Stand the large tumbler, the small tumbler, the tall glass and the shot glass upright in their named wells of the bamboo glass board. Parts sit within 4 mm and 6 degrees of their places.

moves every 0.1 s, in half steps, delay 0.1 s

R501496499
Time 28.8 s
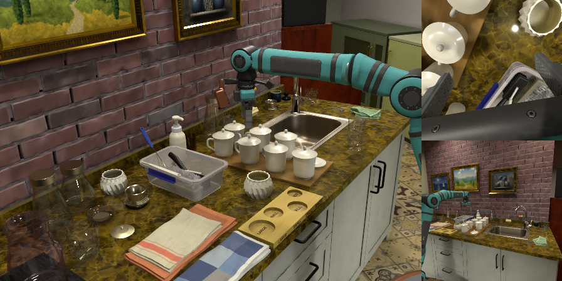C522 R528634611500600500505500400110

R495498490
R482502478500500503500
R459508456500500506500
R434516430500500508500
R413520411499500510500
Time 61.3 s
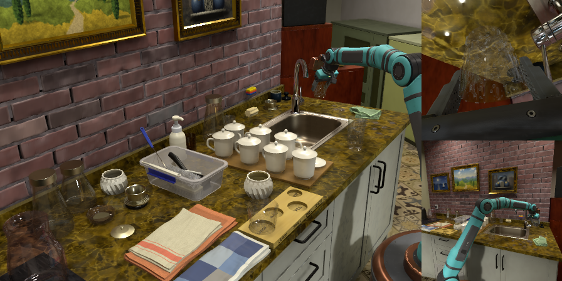C522 R642659796480585549408500462073

R499466346499480501500
R493466346499478501500
R489466345499476499500
R486466345499476499500
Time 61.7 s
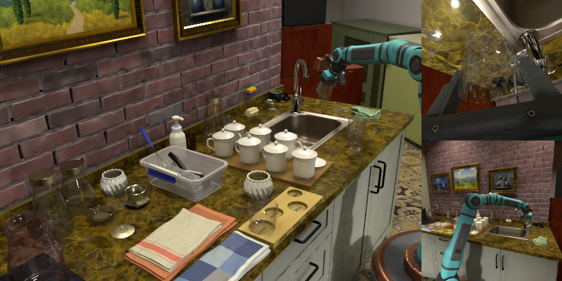C522 R641655772474584547413500451073

R483466345499476499500
R480466345499476501500
R476466347499474501500
R470466347499474501500
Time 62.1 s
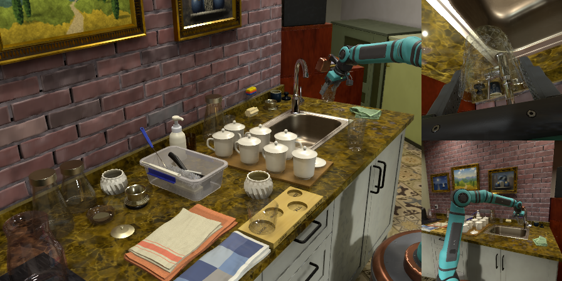C522 R638650748468585543420500440073

R468466347500472500500
R463466349500472500500
R461466349500472500500
R456466351499472501500
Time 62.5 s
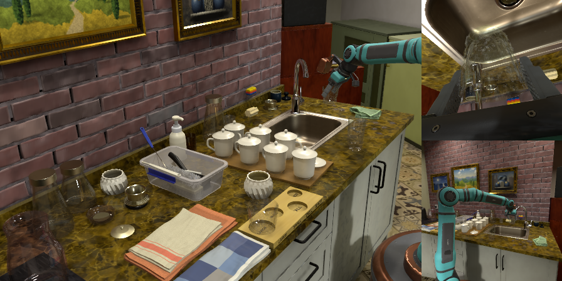C522 R633645724463585538429501429073

R454466351499472501500
R448466351497472500500
R444466353499472501500
R440466355500470500500
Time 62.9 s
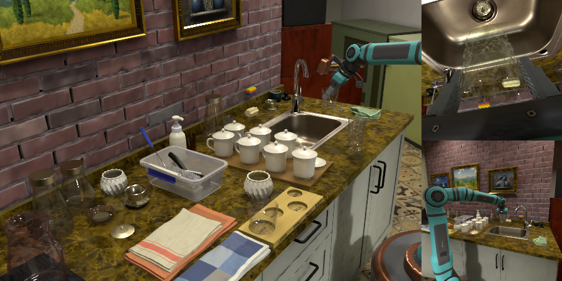C522 R625641701457585532441500420073

R437468358500470500500
R434468358500470500500
R431470358499470501500
R431472358499470501500
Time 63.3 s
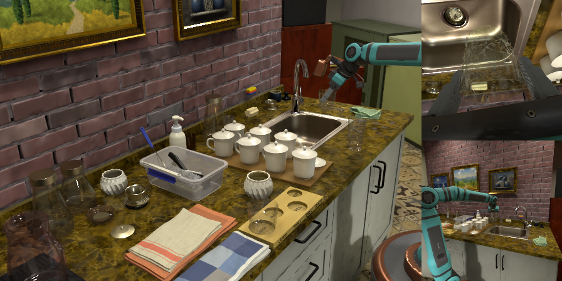C522 R615637678453585525454501411073

R430474357499470501500
R430478357499472501500
R430482357499472501500
R430486357497472500500
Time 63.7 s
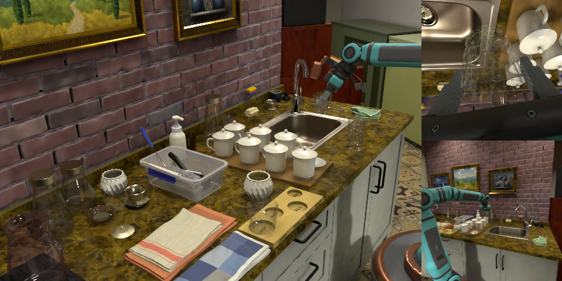C522 R606634659450585518467501406073

R430488357497470500500
R430492357497470500500
R428496358499470501500
R428502358499472501500
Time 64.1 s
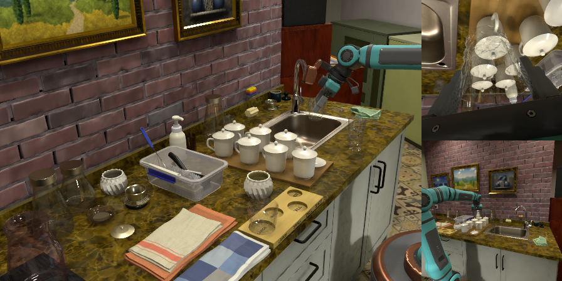C522 R593633634448585509484500401073

R428506358499474501500
R428512358499474501500
R427518360499474501500
R426524361499474501500
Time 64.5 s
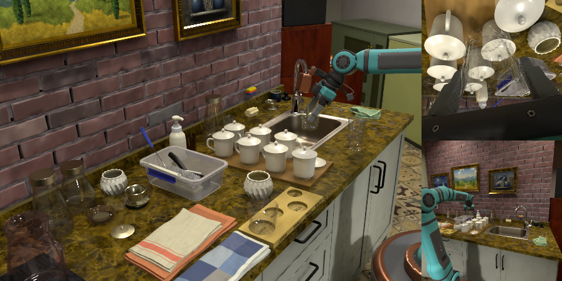C522 R582634612447585501498500400073

R427530362499474501500
R427538365499476501500
R429544367500476500500
R429552369500478500500
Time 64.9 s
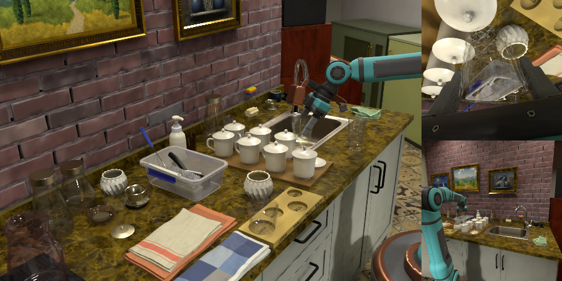C522 R571640591447585494511500401073

R429558372499478499500
R429564375497478500500
R429566375497480500500
R431568376499480501500
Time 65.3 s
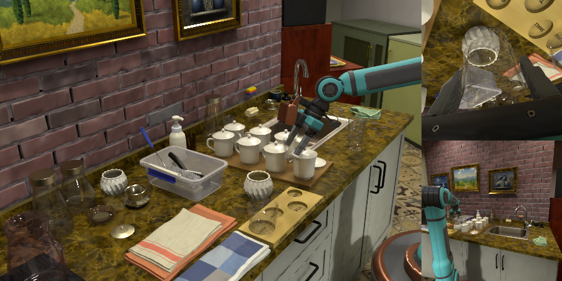C522 R560650571449585488523500403073

R431568376499482501500
R431568379499484501500
R434568385499486501500
R441564398500488500500
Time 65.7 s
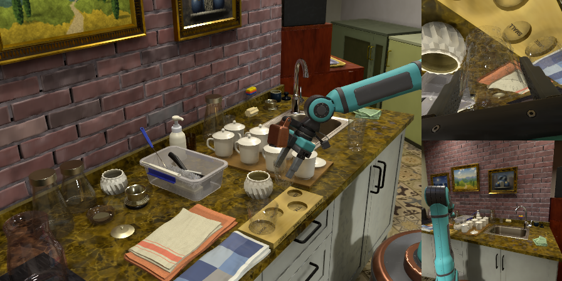C522 R549661552450585483532500405073

R453556415500490500500
R466542440499492501500
R477530460499494501500
R489516479
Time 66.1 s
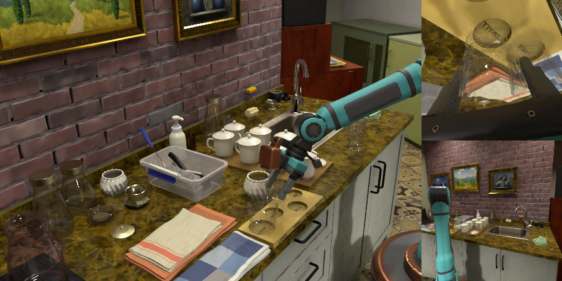C522 R542669540451585481537500407073

R495508490
hold
hold
hold
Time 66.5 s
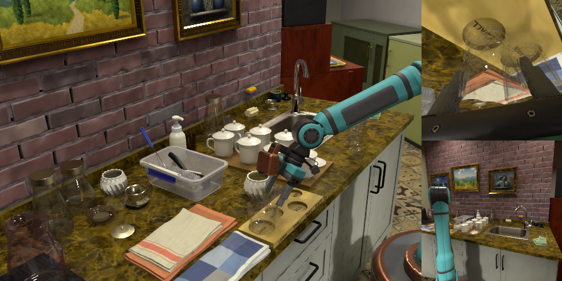C522 R541672537451585480538500408073

hold
hold
R501496501
R500496503
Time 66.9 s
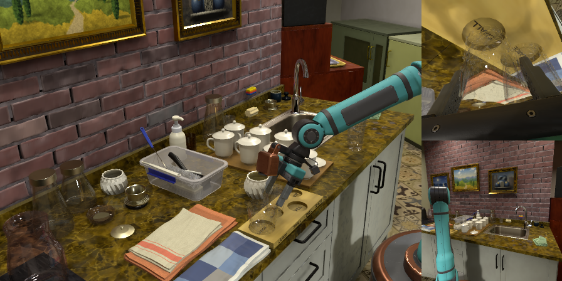C522 R540672537451585480538500408073

hold
hold
hold
hold
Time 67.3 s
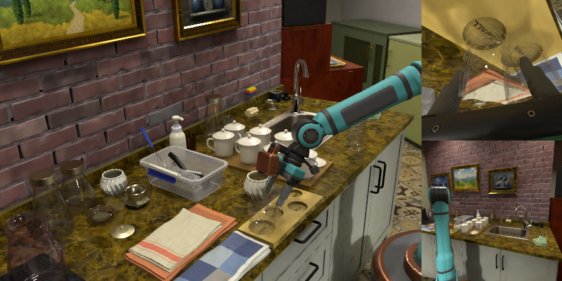C522 R540672537451585480538500408073

R501498501
R503504503
R503508503
R503512503
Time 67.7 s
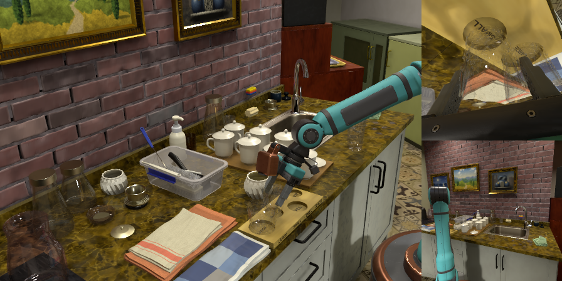C522 R540672538451585480538500408073

R501512501
R503512500
R503512500
R503512500
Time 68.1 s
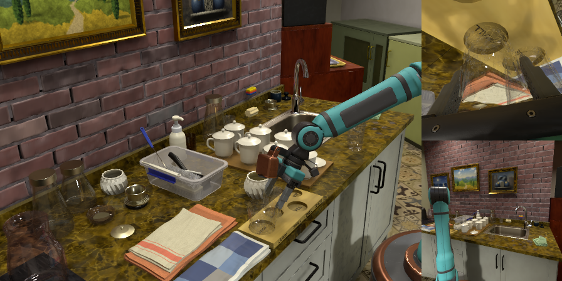C522 R540675538451585480538500408073

R501512501
R501512501
R501512501
R501496501
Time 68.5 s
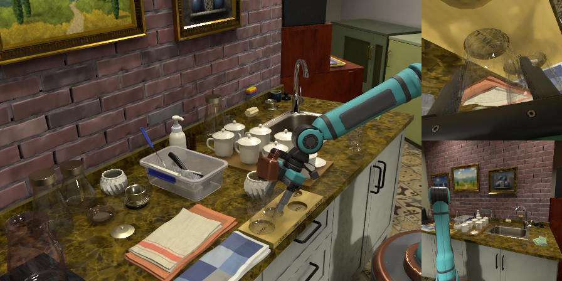C522 R540677538451585480538500408073

hold
hold
hold
R503496500
